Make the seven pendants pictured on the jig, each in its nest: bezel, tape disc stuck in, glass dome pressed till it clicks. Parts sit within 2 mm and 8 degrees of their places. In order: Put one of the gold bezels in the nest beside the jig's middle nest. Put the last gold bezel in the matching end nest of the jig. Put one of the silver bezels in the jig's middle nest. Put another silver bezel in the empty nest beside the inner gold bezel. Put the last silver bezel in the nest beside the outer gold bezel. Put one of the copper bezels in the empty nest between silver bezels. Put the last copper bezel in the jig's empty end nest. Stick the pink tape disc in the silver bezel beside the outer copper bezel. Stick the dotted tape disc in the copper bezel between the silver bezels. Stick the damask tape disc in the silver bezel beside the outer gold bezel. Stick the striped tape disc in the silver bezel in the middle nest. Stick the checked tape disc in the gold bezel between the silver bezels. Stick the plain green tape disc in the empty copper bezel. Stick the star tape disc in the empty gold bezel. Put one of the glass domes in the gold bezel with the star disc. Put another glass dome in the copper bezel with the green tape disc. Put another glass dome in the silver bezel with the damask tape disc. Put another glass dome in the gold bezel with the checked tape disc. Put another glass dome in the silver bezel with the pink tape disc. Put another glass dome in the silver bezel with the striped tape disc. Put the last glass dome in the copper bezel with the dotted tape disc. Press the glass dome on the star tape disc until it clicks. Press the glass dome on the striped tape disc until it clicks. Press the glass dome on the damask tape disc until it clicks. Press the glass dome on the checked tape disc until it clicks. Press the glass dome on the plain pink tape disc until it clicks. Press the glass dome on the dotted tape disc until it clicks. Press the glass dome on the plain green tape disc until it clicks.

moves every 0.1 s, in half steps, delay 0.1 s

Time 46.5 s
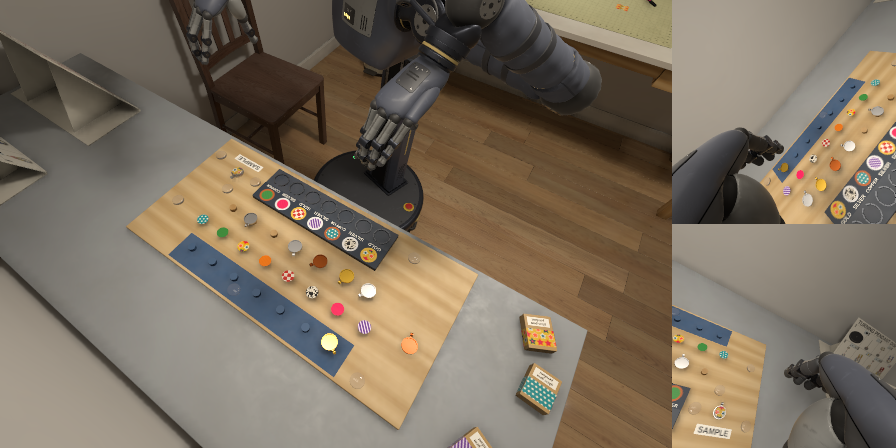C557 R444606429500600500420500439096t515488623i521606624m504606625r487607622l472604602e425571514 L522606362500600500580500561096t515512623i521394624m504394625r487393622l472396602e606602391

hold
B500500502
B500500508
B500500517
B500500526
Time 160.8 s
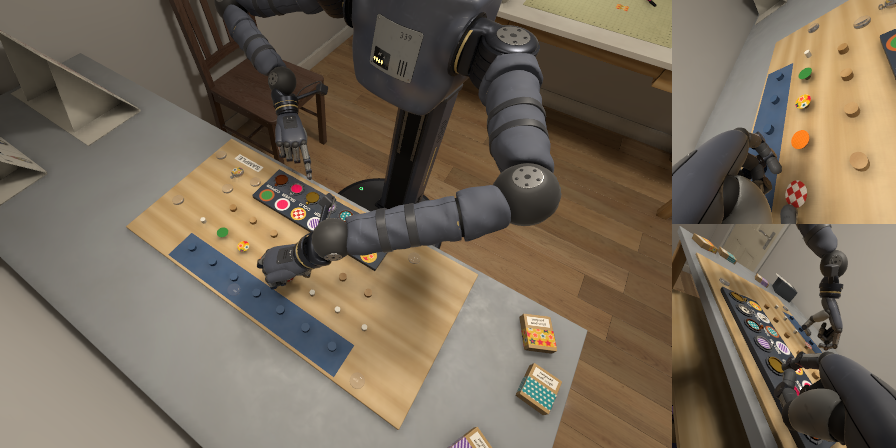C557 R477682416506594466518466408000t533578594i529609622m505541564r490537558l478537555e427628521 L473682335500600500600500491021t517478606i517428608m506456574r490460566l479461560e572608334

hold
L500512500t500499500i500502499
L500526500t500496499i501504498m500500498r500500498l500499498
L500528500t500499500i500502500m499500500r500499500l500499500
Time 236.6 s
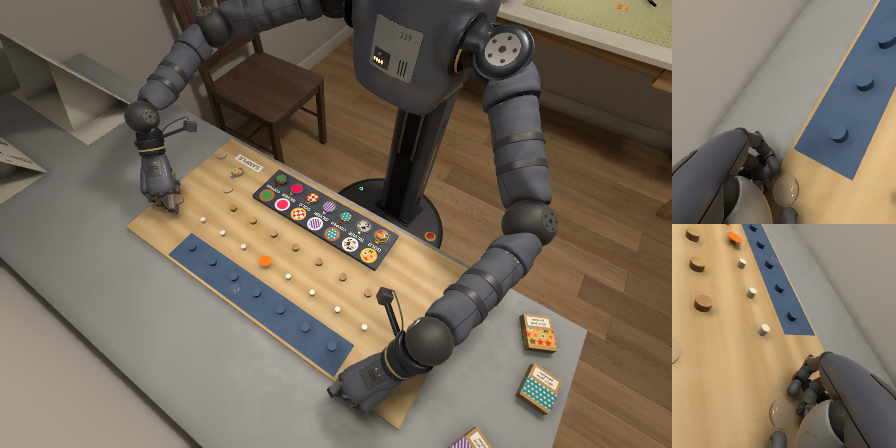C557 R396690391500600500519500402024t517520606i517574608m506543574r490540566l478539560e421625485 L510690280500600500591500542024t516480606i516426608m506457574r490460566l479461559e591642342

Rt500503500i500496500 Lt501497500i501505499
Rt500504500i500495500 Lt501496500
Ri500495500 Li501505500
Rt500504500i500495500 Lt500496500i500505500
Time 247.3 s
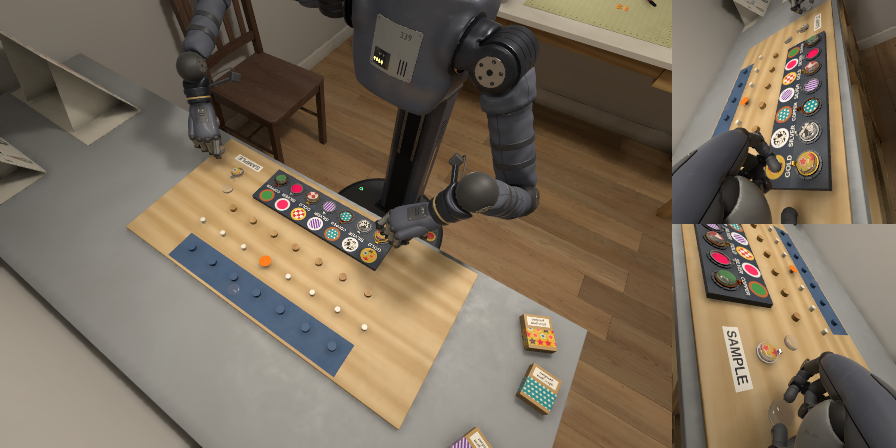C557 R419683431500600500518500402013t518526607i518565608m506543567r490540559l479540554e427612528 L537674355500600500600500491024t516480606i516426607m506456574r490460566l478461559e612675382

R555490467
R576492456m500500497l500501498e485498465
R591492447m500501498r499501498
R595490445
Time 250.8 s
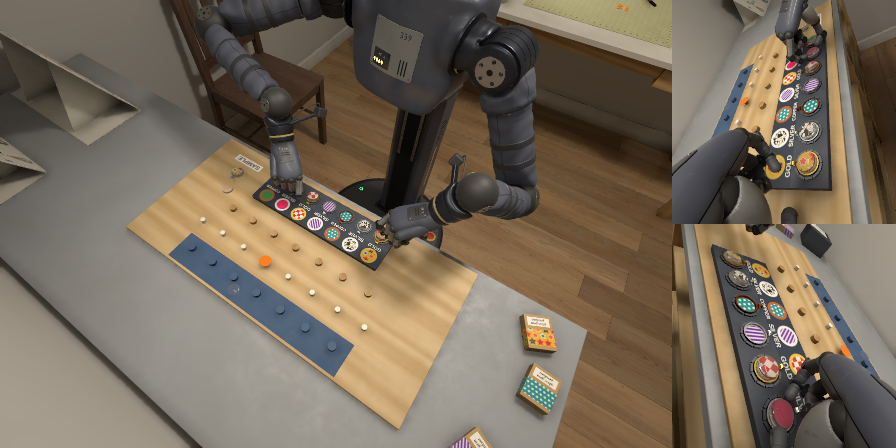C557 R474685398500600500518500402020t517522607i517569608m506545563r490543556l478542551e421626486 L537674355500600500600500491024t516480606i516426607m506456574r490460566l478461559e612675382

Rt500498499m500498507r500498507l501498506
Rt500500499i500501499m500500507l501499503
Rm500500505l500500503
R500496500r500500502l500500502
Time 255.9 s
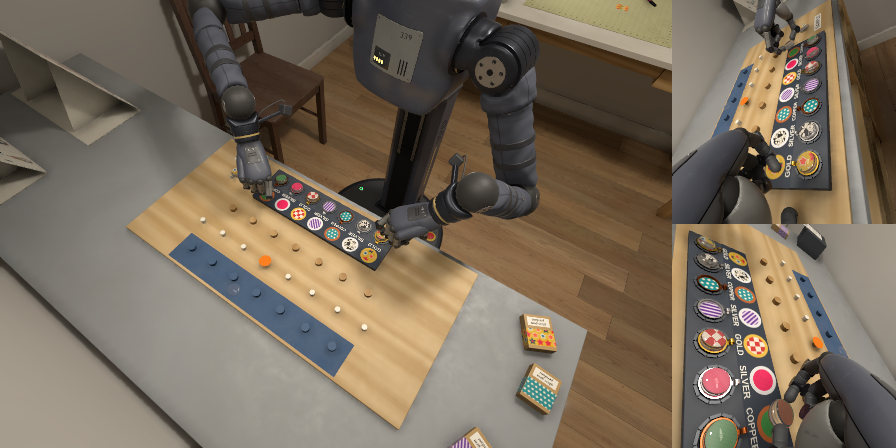C557 R462680392500600500527500404013t517527607i517566608m507544564r490542557l478541552e420618483 L537674355500600500600500491024t516480606i516426607m506456574r490460566l478461559e612675382

R616496472m500501499r500501499l500501499
R614498473500498500500e526524413
R601500476e532520415
R573504482500500500500e527516437
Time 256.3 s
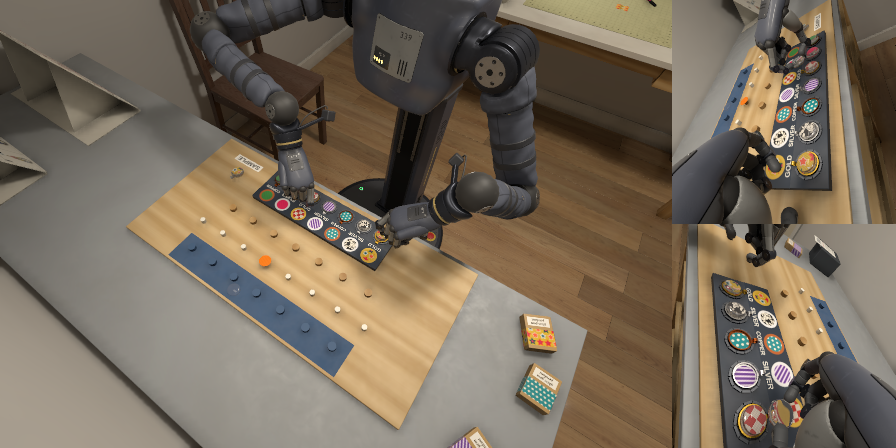C557 R487679385500600500528500404014t517527607i517566608m506545562r490542556l478542551e425624464 L537674355500600500600500491024t516480606i516426607m506456574r490460566l478461559e612675382

R544506489
R521508496
R506508499
hold
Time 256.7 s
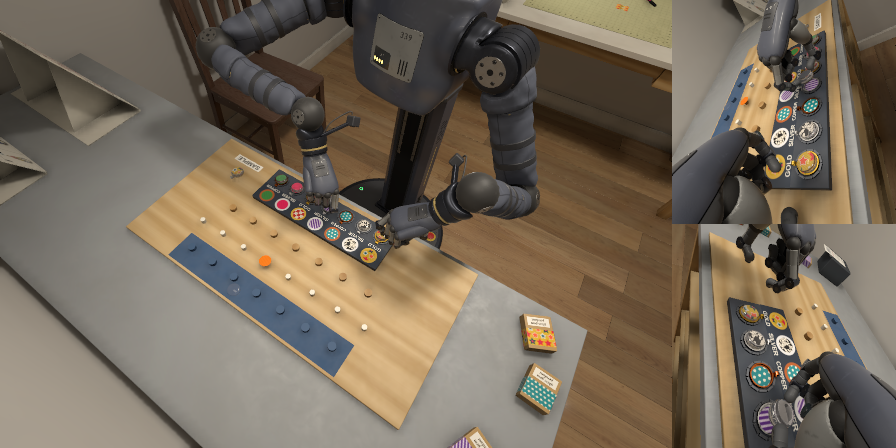C557 R496681383500600500527500404014t517527607i517566608m506545562r490542556l478542551e428626459 L537674355500600500600500491024t516480606i516426607m506456574r490460566l478461559e612675382

R499502502
hold
hold
R500508500
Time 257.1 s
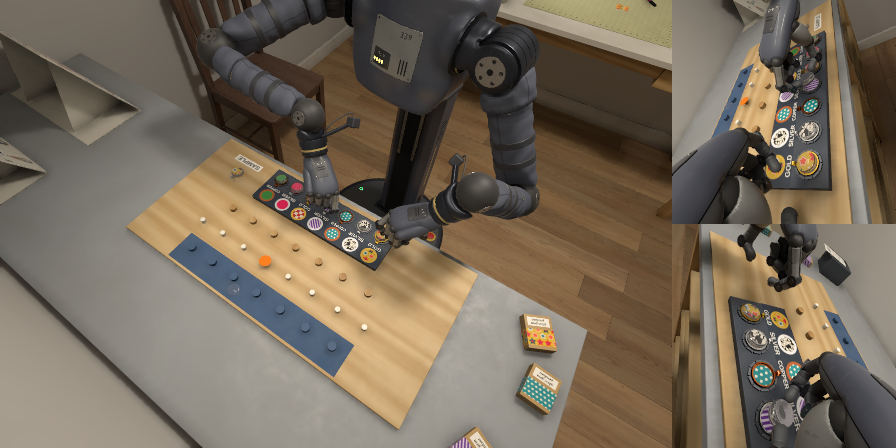C557 R495681383500600500527500404014t517527607i517566608m506545562r490542556l478542551e428626460 L537674355500600500600500491024t516480606i516426607m506456574r490460566l478461559e612675383

R500518500
R502518501
R499514502
R499510502
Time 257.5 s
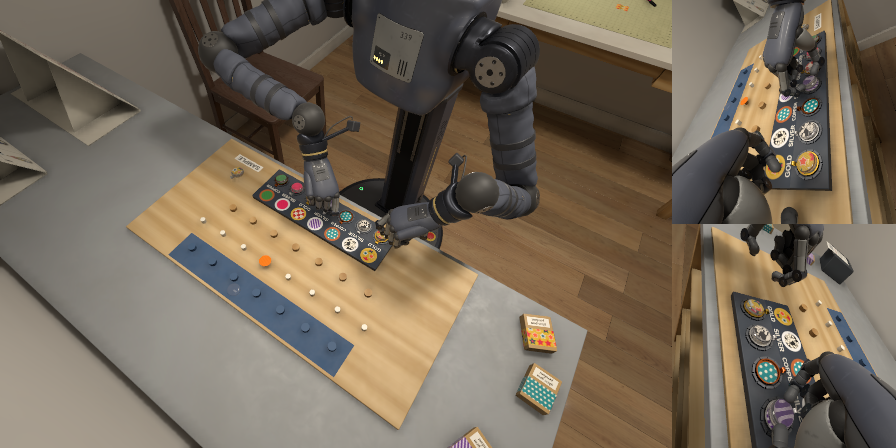C557 R496685383500600500528500404014t517527607i517566608m506545562r490542556l478542551e428628460 L537674355500600500600500491024t516480606i516426607m506456574r490460566l478461559e612675383

R500506500
hold
hold
Rt500503498i501495498
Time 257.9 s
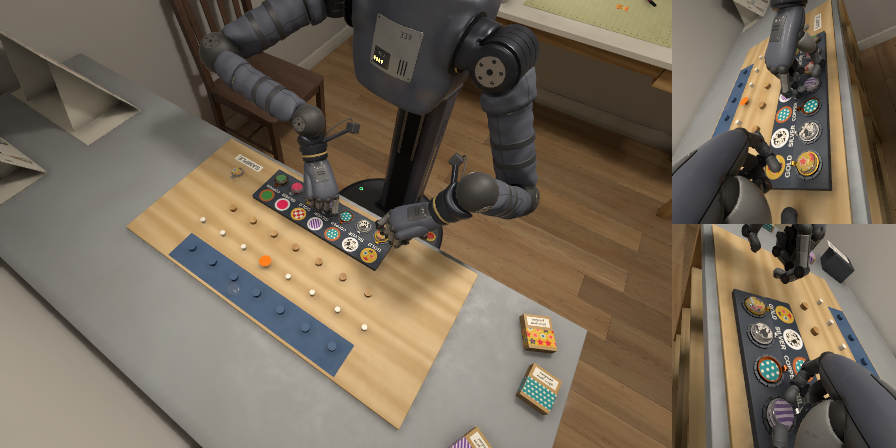C557 R495685383500600500527500404014t517527607i517566608m506545562r490542556l478542551e428629460 L537674355500600500600500491024t516480606i516426607m506456574r490460566l478461559e612675383

Rt500501499i500498499
Rt500499500i500501500
Rt500497500i500502500
Rt500496500i500504500
Rt499494501i499507500m500499502r500499502l500499501
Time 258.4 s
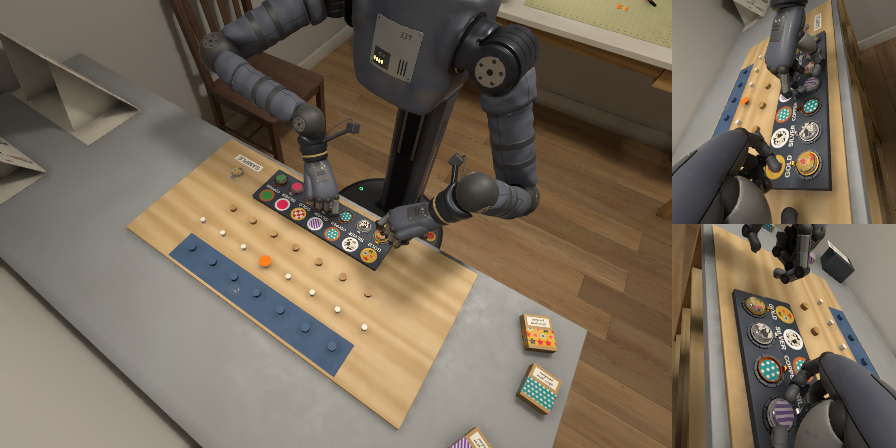C557 R496685383500600500527500404017t517524607i517568608m506545562r490542556l478542551e428629460 L537674355500600500600500491024t516480606i516426607m506456574r490460566l478461559e612675383

Rt499496500i499506500m500499506r500497503
Rr500498506l500499504
Rm500500506l501498506
Ri500501499m500500506r500500503
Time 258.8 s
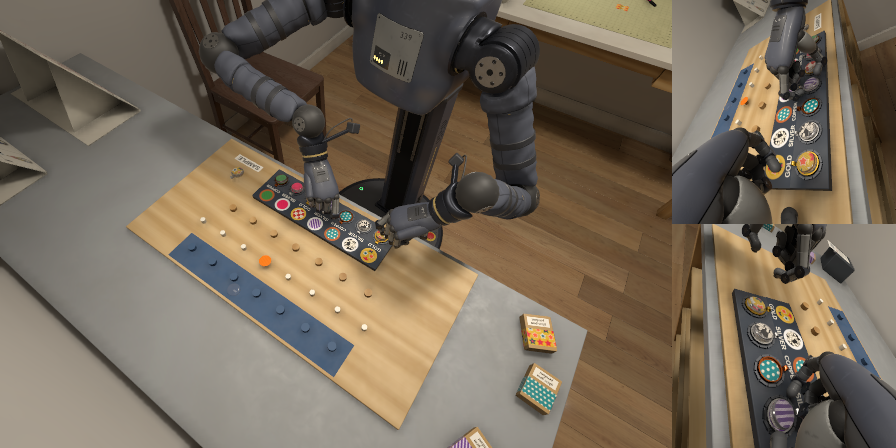C557 R496685383500600500527500404024t516520607i516573608m506544569r490540561l478540555e428629460 L537674355500600500600500491024t516480606i516426607m506456574r490460566l478461559e612675383

Rr500500502l500500503
R500492500m500500504r500500502l500500502
R498484499r500500502
R487480490500506500500r500500502
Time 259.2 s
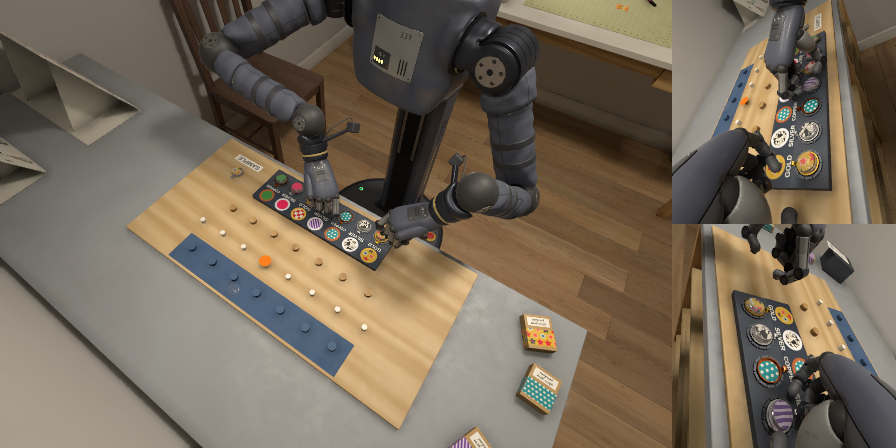C557 R496684383500600500527500404024t516520607i516574607m506544574r490540564l478540558e428628460 L537674355500600500600500491024t516480606i516426607m506456574r490460566l478461559e612675383

R476482476500512500500r500500502l501500501
R456488455500522500500
R440492437500532500500e506494482
R430494427500538500500e509492476
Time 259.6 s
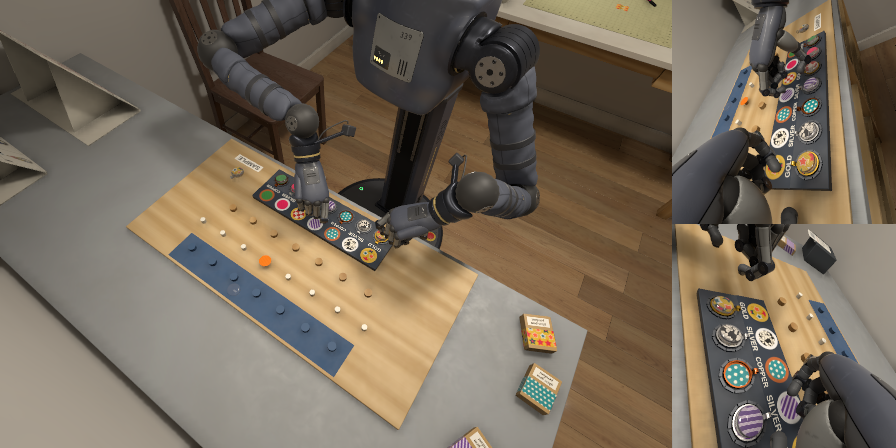C557 R487681374500600500512500401024t516520607i516574607m506544574r490540566l479540559e428626458 L537674355500600500600500491024t516480606i516426607m506456574r490460566l478461559e612675383

R426494423500540500500e514494470
R424498422500540500500e516496467
R423498421499540502500e521496461
R423498421499540502500
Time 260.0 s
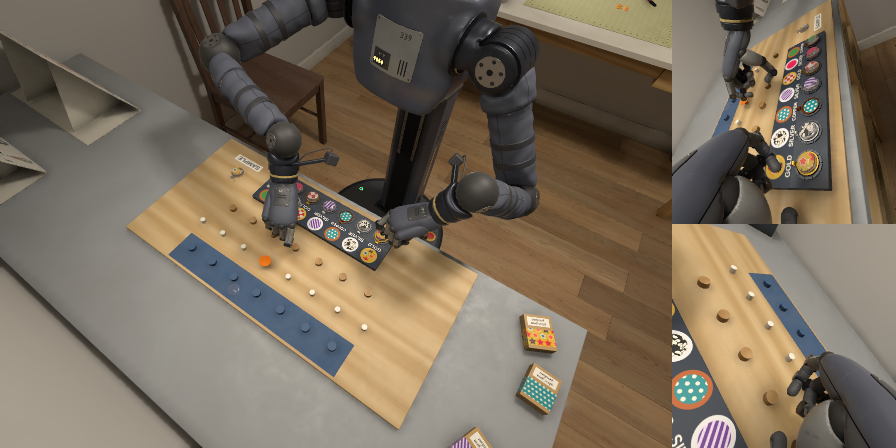C557 R470680358500600501482501402024t516520607i516574607m506544574r490540566l479540559e432625450 L537674355500600500600500491024t516480606i516426607m506456574r490460566l478461559e612675382

R425500420499540502500
R425504420499540502500
R424504422499540502500
R427506424499538502500e552494441
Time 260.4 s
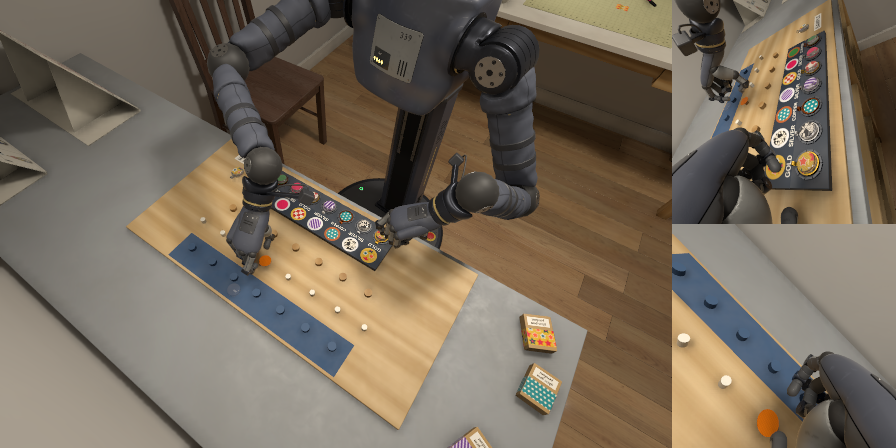C557 R453681341500600501454501411024t516520607i516574607m506544574r490540566l479540559e440625439 L537674355500600500600500491024t516480606i516426607m506456574r490460566l478461559e612675382

R435506431499534502500e557490441
R453508450499526502500e550494453
R471512469499516502500
R486512486
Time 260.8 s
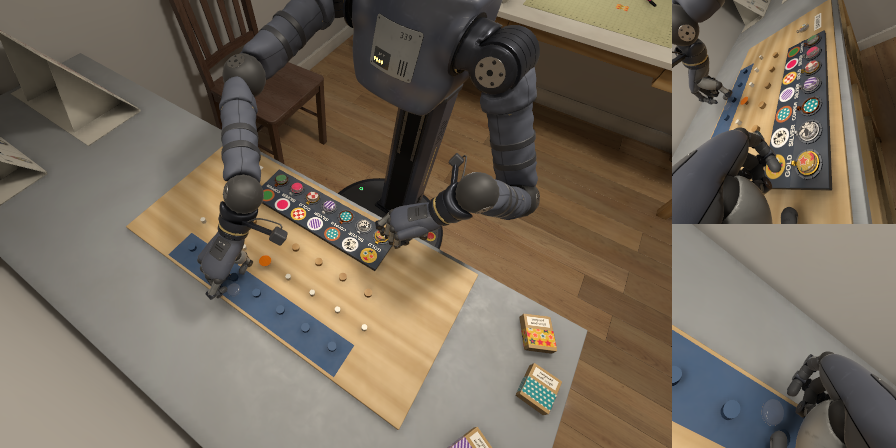C557 R443683329501600501437501422024t516520607i516574607m506544574r490540566l479540559e450624429 L537674355500600500600500491024t516480606i516426607m506456574r490460566l478461559e612675382

R495510496499502502500
hold
hold
hold
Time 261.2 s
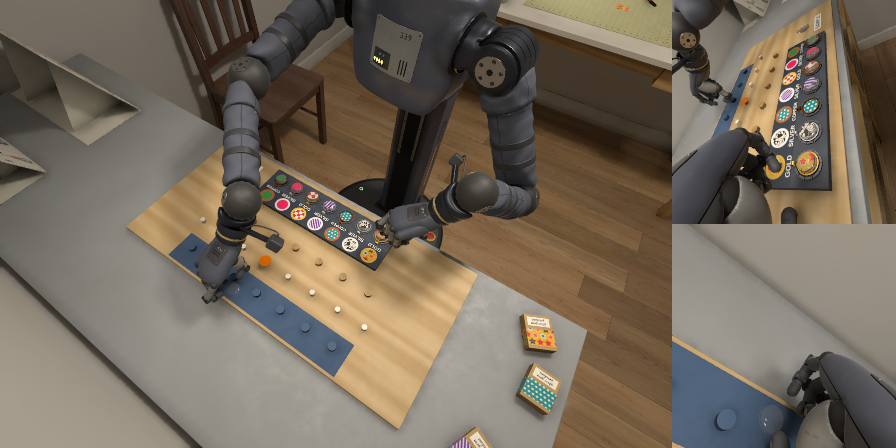C557 R442684329500600500437500423024t516520607i516574607m506544574r490540566l479540559e451625428 L537674355500600500600500491024t516480606i516426607m506456574r490460566l478461559e612675382

R499514502
R499528502
R502528501
R500520500
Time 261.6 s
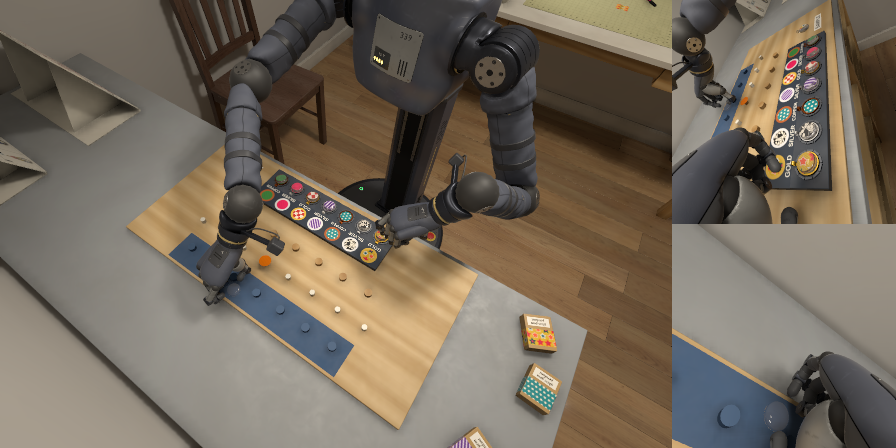C557 R442688329500600500437500423024t516520607i516574607m506544574r490540566l479540559e452627428 L537674355500600500600500491024t516480606i516426607m506456574r490460566l478461559e612675382

R500512500
hold
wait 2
Rt501506499i500495500
hold
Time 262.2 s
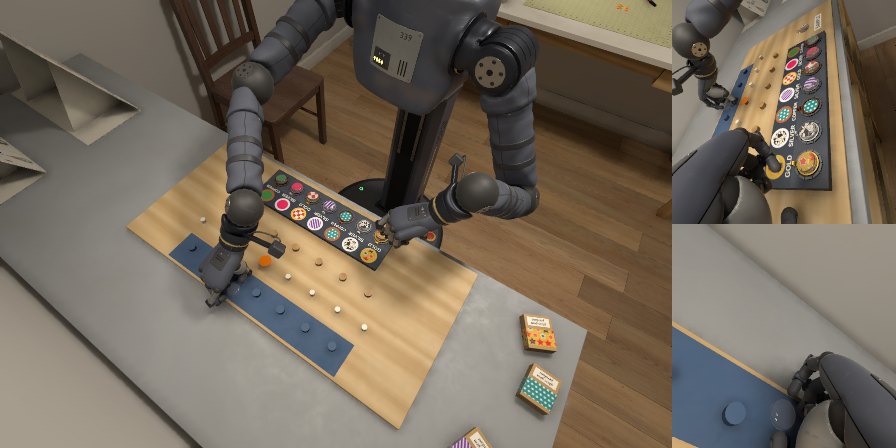C557 R442690329500600500437500423024t516520607i516574607m506544574r490540566l479540559e453628428 L537674355500600500600500491024t516480606i516426607m506456574r490460566l478461559e612675382

hold
Ri500495500
hold
Rt500501500i500495500
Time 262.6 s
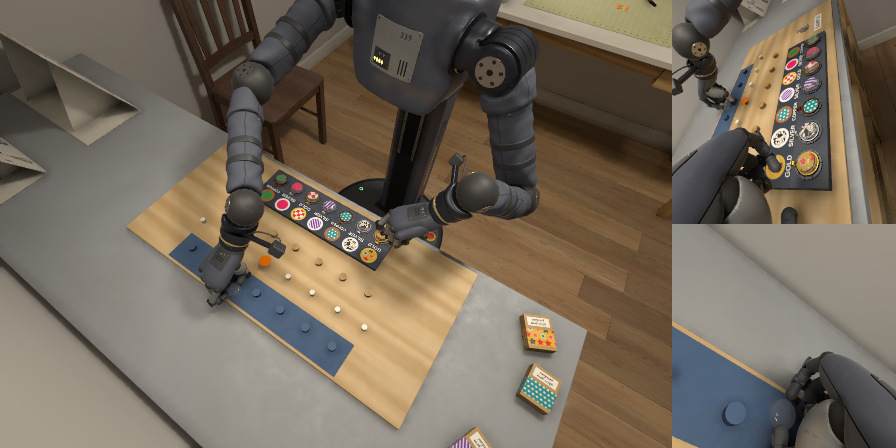C557 R442690329500600500437500423015t517526606i517568607m506544574r490540566l479540559e453628428 L537674355500600500600500491024t516480606i516426607m506456574r490460566l478461559e612675382

Rt500502500i500500501
Rt500499500i500499500
Rt500501499i500497498m500500498r500500499l500500499
Rt500502499i501496498m500500497r500500497l500500497
R500494500t501504499i501495498m500500497
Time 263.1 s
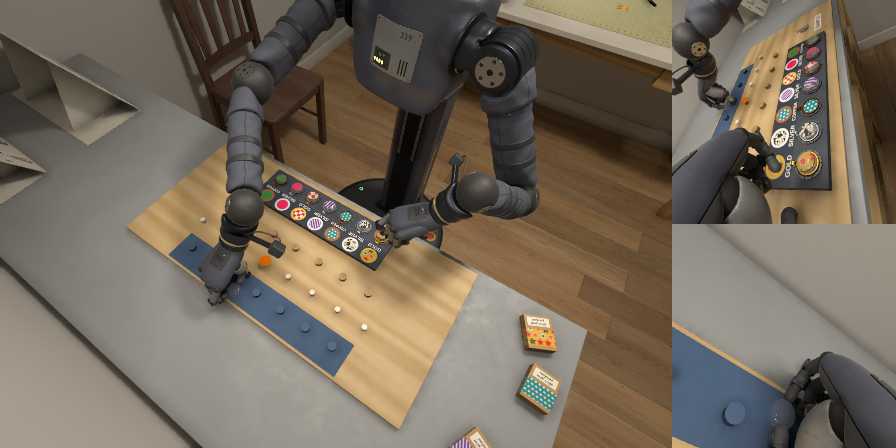C557 R442690329500600500437500423014t517526606i517566607m507544573r490540565l479540559e453628428 L537674355500600500600500491024t516480606i516426607m506456574r490460566l478461559e612675382

R500484500m500500497r500500497
R500476500t500504499m500500497r500500497l501501498
R500470500m500500497l501501498
R506472505500498500500m500500497r500500497l501501498
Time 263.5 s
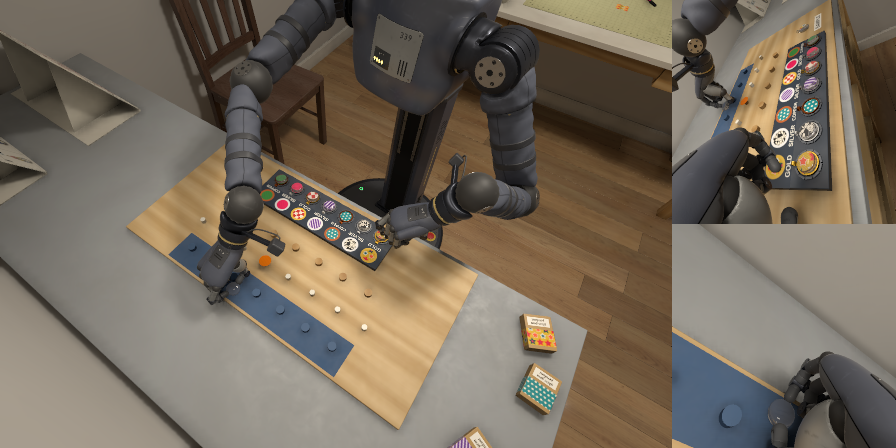C557 R442686329500600500437500423013t518526607i518566607m507544569r490540561l479540556e452626428 L537674355500600500600500491024t516480606i516426607m506456574r490460566l478461559e612675382

R519478515500492500500t500504498m500500497r500501497l500500498
R539486531500484500500e463494527
R562492547500476500500m500500497r500501498l500500498e455498541
R580494561500468500500e454502545
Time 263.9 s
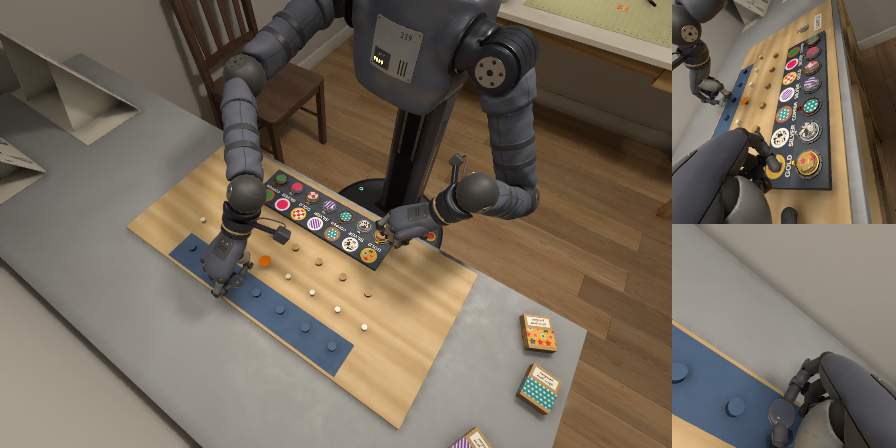C557 R448682333500600500443500418013t517527607i518566608m507544566r490541558l479541553e444625434 L537674355500600500600501491024t516480606i516426607m506456574r490460566l478461559e612675382

R589494568501464498500e460506545
R593494569501464498500m500501498r500501499l500501499e466502539
R593494569501464498500
R593494569501464498500
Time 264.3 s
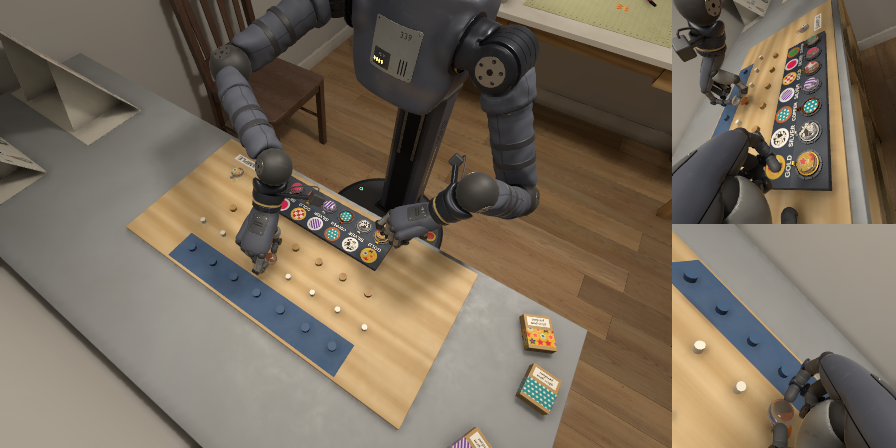C557 R467680348499600499466499406013t517527607i518566608m507545563r490541557l478541552e437625443 L537674355500600500600501491024t516480606i516426607m506456574r490460566l478461559e612675382

R593496569501462498500r499501499
R593496569503462500500e490502515
R592498568503464500500e494498508
R590500566500464500500e498500503
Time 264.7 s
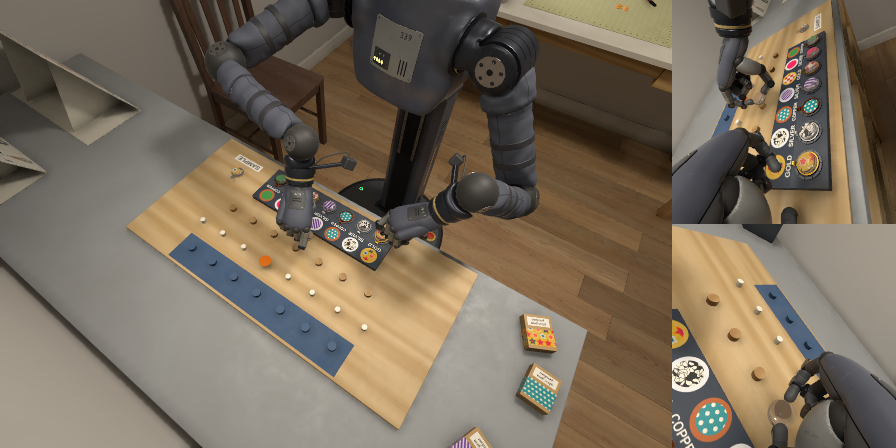C557 R487679362499600500493500400014t517527607i518566608m507545563r490542556l478542551e434626447 L537674355500600500600500491024t516480606i516426607m506456574r490460566l478461559e612675382

R586500563500466500500e500502500
R570502550501472498500
R548506536501482498500
R525508520501490498500
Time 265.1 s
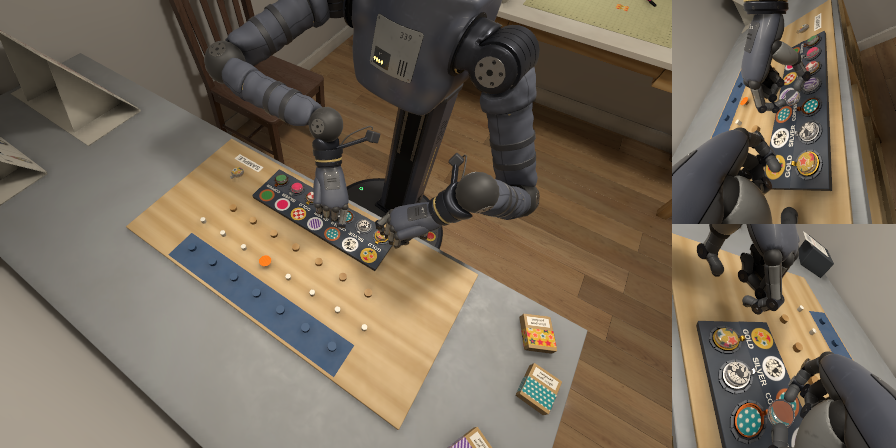C557 R504680374499600500516500401014t517527607i518566608m507545563r490542556l478542551e435627447 L537674355500600500600501491024t516480606i516426607m506456574r490460566l478461559e612675382

R509508507
R502506501
hold
hold
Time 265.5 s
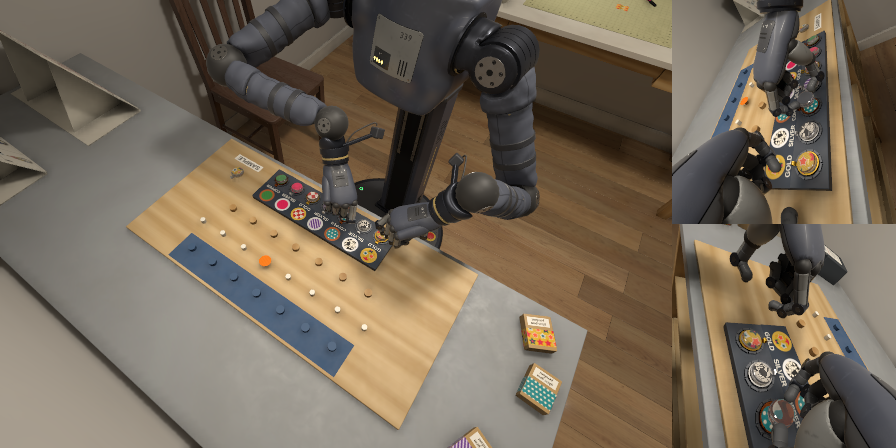C557 R506681376500600500518500402014t517527607i518566608m507545563r490542556l478542551e435628447 L537674355500600500600500491024t516480606i516426607m506456574r490460566l478461559e612675382

hold
R500508497
R500518497
R498520499
R500514500
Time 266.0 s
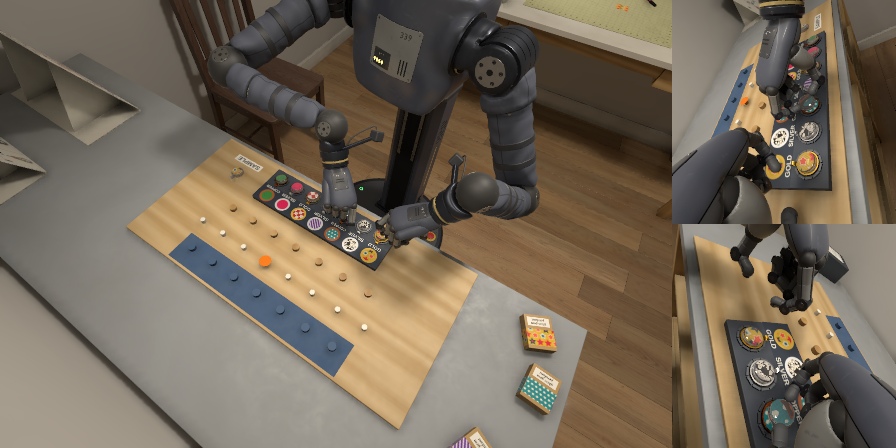C557 R506684375500600500518500402014t517527607i518566608m507545563r490542556l478542551e436630447 L537674355500600500600500491024t516480606i516426607m506456574r490460566l478461559e612675382

R500508500
R500506500
hold
hold
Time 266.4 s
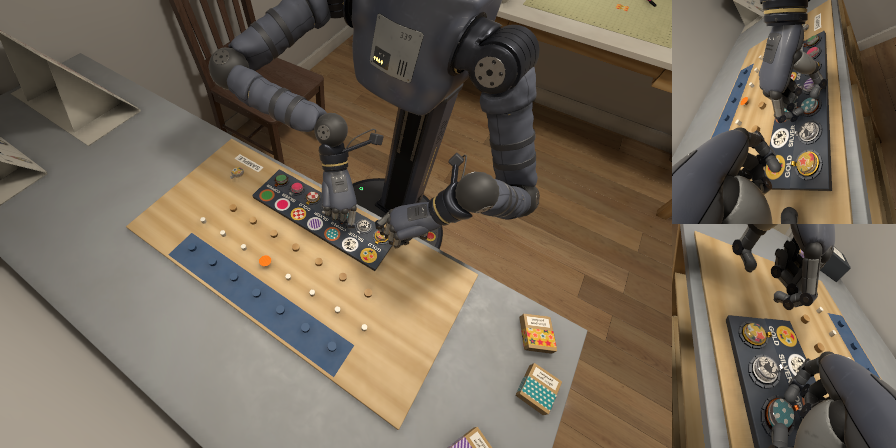C557 R506685376500600500518500402014t517527607i518566608m507545563r490542556l478542551e436631447 L537674355500600500600500491024t516480606i516426607m506456574r490460566l478461559e612675382

hold
Rt500502499i500498500
Rt501500500i500499500
Rt500498500i500502500
Rt500497501i500503500
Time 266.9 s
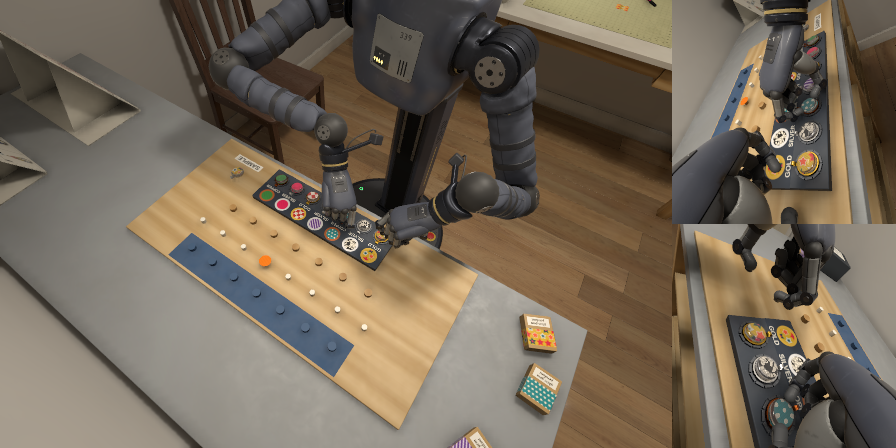C557 R506685376500600500518500402014t518527607i517566608m507545563r490542556l478542551e436631447 L537674355500600500600500491024t516480606i516426607m506456574r490460566l478461559e612675382

Rt499495500i500505500
Rt499495500i499506500m500499505r500500503l500499501
Rt499496499m500499506r500499504l501497503
Ri499503500m500500506r500498507l501498505
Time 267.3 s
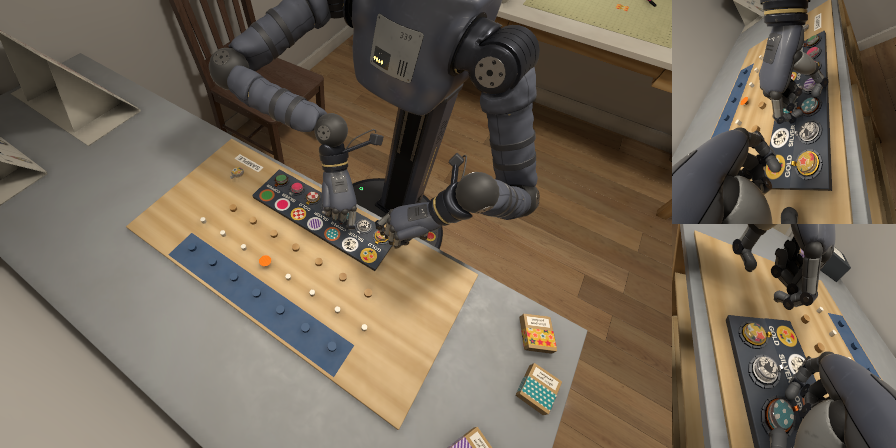C557 R506685375500600500518500402022t517521607i517572608m507544565r490542558l478541552e436631447 L537674355500600500600500491024t516480606i516426607m506456574r490460566l478461559e612675382

Rm500500506r500500504
Rm500499505r500500504l500500502
R500494500m500499504r500500502l500500502 L499498502502500501500
R500486500r500500502 L495496503502500507500
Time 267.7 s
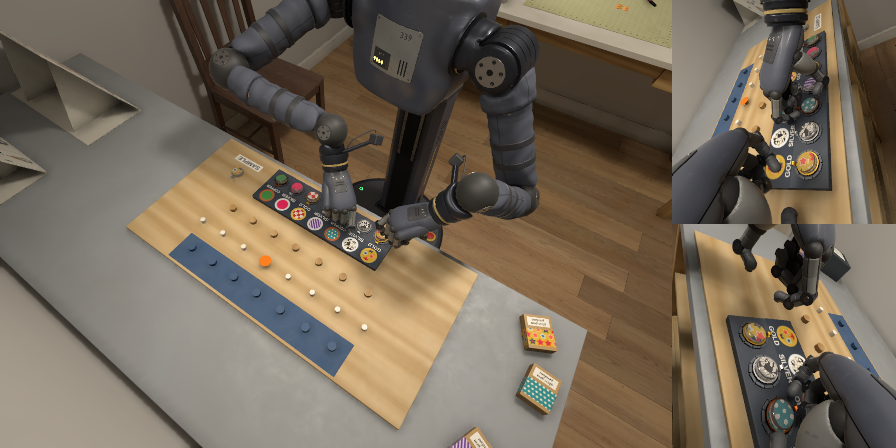C557 R506685375500600500518500402024t516520606i516573608m507544573r490541563l478539556e436631447 L537674355499600500600501491024t516480606i516426607m506456574r490460566l478461559e612675382

R495478506496498499500r500500502 L488492508505500517500
R485472516487496494500l500500502 L482488516509500525500
R469462526477494487500r500499501 L478486518512500530500
R452452538465490480500l501500501 L475490519511502532500
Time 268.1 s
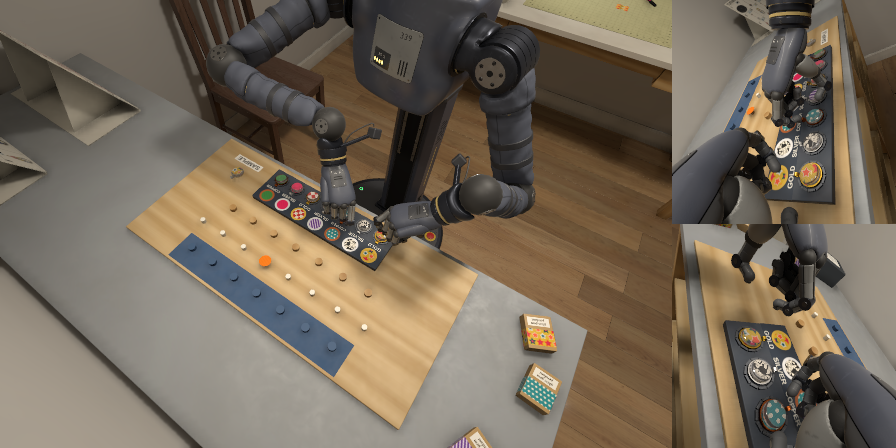C557 R504680377503600493520493402024t516520606i516574608m507543574r490541565l478539559e431630455 L533672357486599505599515491024t516480606i516426607m506456574r490460566l478461559e610678389

R449454541463488479500e451502630 L479496517509500527500
R461472533472492483500e469498600 L486502512506498518500
R479490517485496490500e487502558 L493508505504500511500
R493504505 L498510499
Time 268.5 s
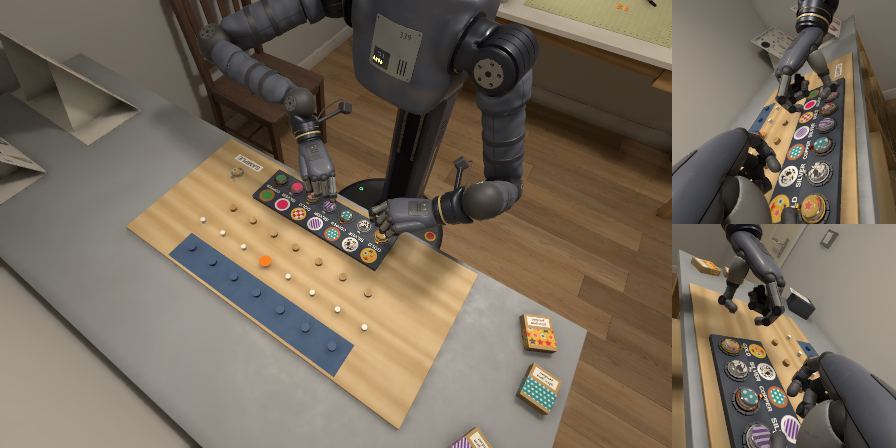C557 R496672384516595473524470408024t516520606i516574608m507543574r490540566l479539559e424630474 L529671360470595511595531493024t516480606i516426607m506456574r490460566l478461559e609681395

R498506499498498499500 L501508498
hold
R499502502500500500500
hold
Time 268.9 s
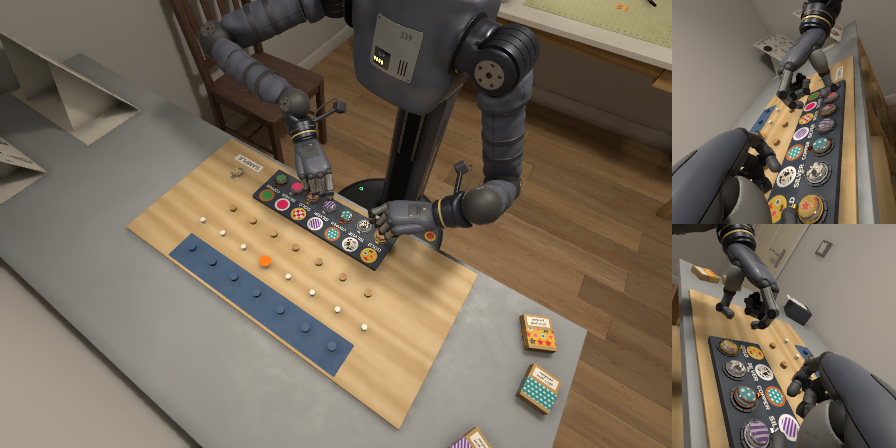C557 R495673384518594471524467409024t516520606i516574608m507543574r490540566l479539559e423631478 L529673360468594512594533493024t516480606i516426607m506456574r490460566l478461559e609681398

L500500500
Lt504498501i500497502m500501501
Lt523486504i500481508m499501515r500501505l501500501
Lt543467498i502457506m497471546r498491535l500501513
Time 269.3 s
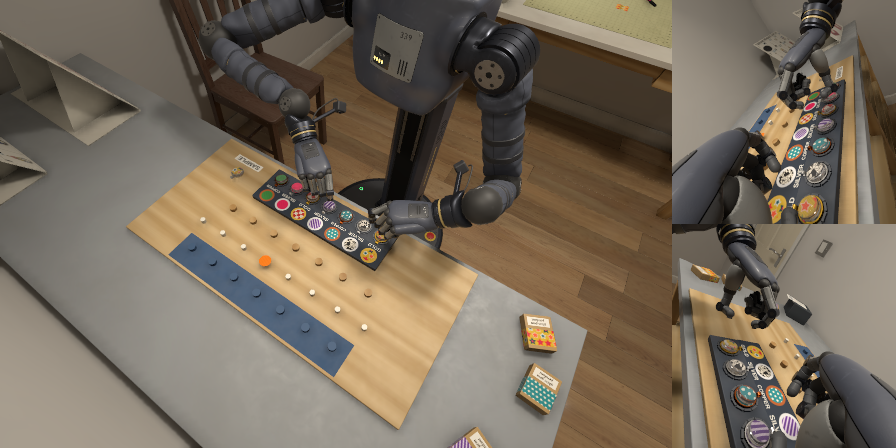C557 R495673384517594471524467409024t516520606i516574608m507543574r490540566l479539559e424631478 L529673360468594512594533493024t519479607i516424609m506457575r490460566l478461559e609681398

Lt547449485i504441491m497418544r493449554l492479540
Lt528439470i508455485m499398514r492404531l481436538
Lt498444467i509477486m501423486r494405496l480418511
Lt487466478i506492492l485440489
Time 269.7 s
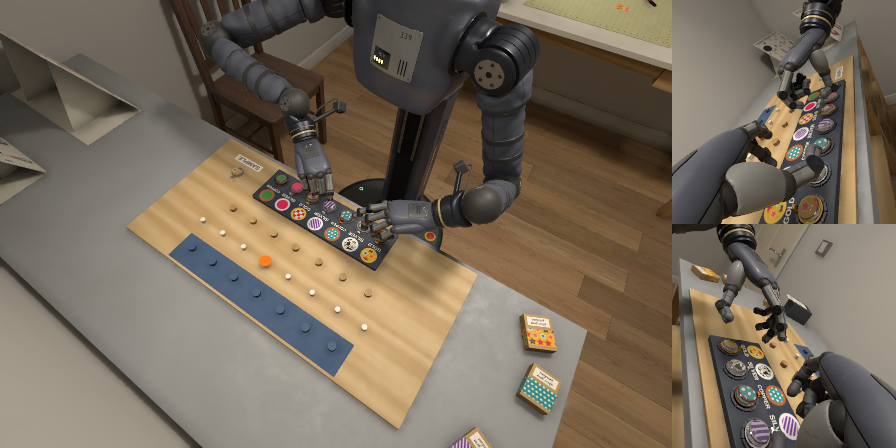C557 R495673384518594471524467409024t516520606i516574608m507543574r490540566l479539559e424631478 L529673360468594512594533493040t572421590i522364603m503369619r483391620l466423606e609681398

Lt489487493i502500500m500493494l497481490
Lt496506506i494523518m499521513r501504503l499498497
Lt494521513i491553529m499569515r503549521l503520511
Lt483535512i493579522m501596482r506591502l511556507
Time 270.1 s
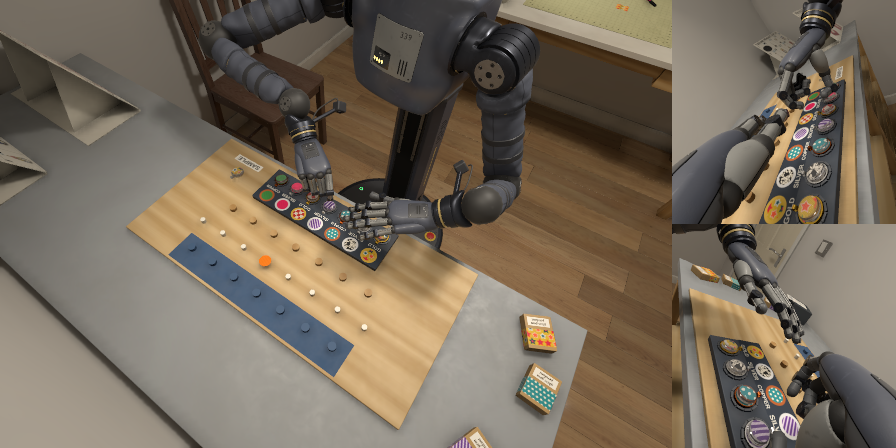C557 R495673384518594471524467409024t516520606i516574608m507543574r490540566l479539559e424631478 L529673360468594512594533493018t559402579i522372611m504365617r483361604l458385592e609681398

Lt471544502i498569507m503577454r507590463l518574479
Lt470538493i500541498m502535454r505553451l515555459
Li500512498l510521462
Li499502499m500501493
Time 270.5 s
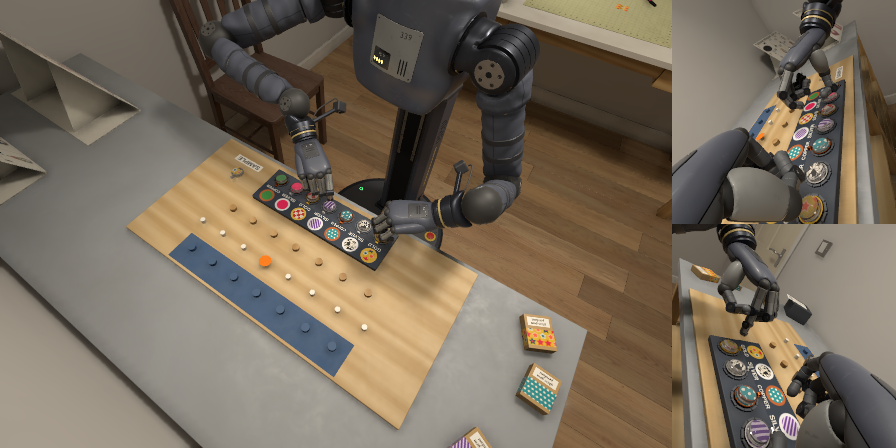C557 R495673384518594471524467409024t516520606i516574608m507543574r490540566l479539559e424631478 L529673360468594512594533493000t529449584i517447626m506456578r490460575l476461570e609681398

Lt498503499r500500494l501500495
Rt504502501i500503502m500500501 Lt498502499i500504499r500500495l500500498
Rt523514504i500518507m499499515r500499507l500500502 Li500501500
Rt543533498i503545504m497528545r499507532l500499513
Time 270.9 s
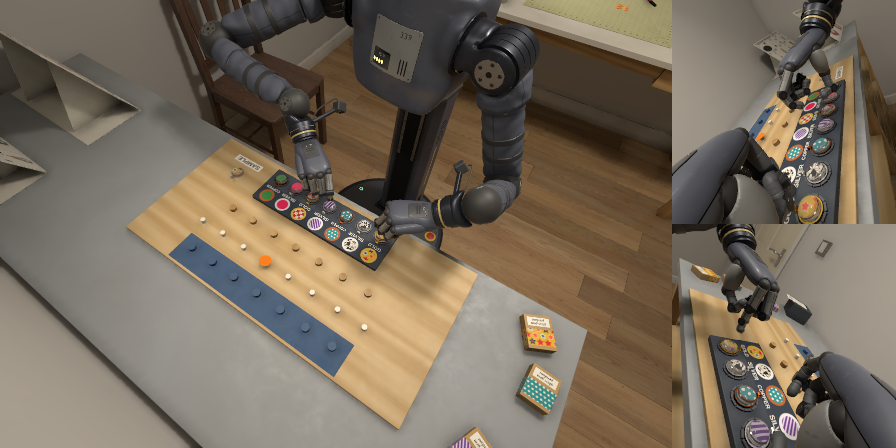C557 R495673384518594471524467409024t519521607i516575609m507543575r490540566l479539559e424631478 L529673360468594512594533493000t522456581i517452625m506456575r490460567l478461560e609681398

Rt546551484i505556494m497581545r494547553l492520540
Rt527561470i508544488m499602515r493592533l481562538
Rt502554466i508523487m501578487r494592502l480582510
Rt489534478i506510491l485561489
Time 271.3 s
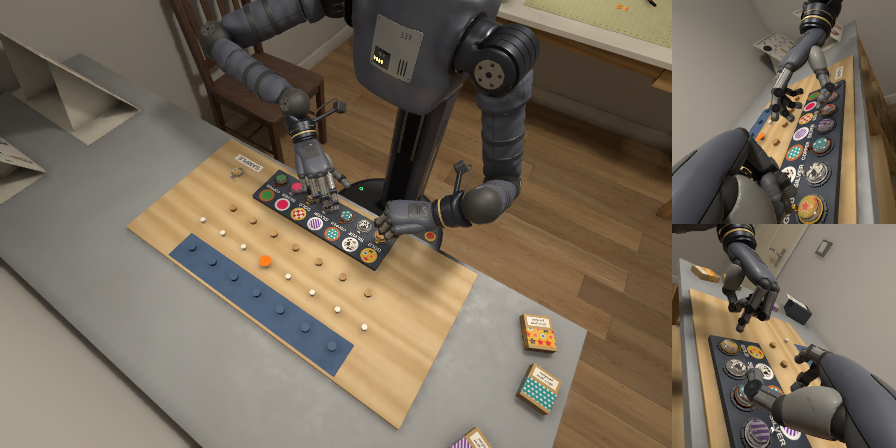C557 R495673384518594471524467409039t571578590i522635605m504630620r484605620l466576605e424631478 L529673360468594512594533493000t521456580i517452625m506456575r490460566l478461560e609681398

Rt493513491i502502499m500507494r500516490l496520490
Rt496496504i494479517m499479513r500495504l499503497
Rt492479513i490445528m499431514r502455517l503480511
Rt480465513i492421522m501404481r505414496l512442506
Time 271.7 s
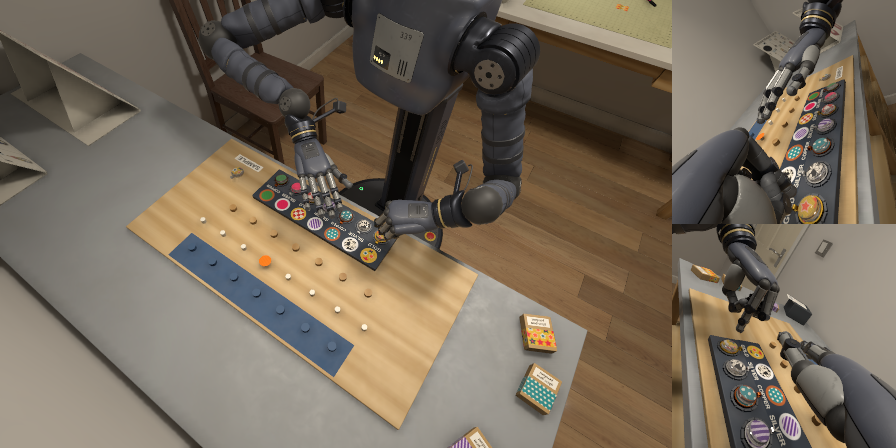C557 R495673384518594471524467409019t561598578i522629611m504634617r483633608l458616592e424631478 L529673360468594512594533493000t521456580i517452625m506456575r490460566l478461560e609681398

Rt469456503i497432507m503424454r507415460l517427482
Rt472464494i501461498m502465455r506449451l514445458
Rt481479495i501487498l510479463
Rt490490497i500498500m500499493
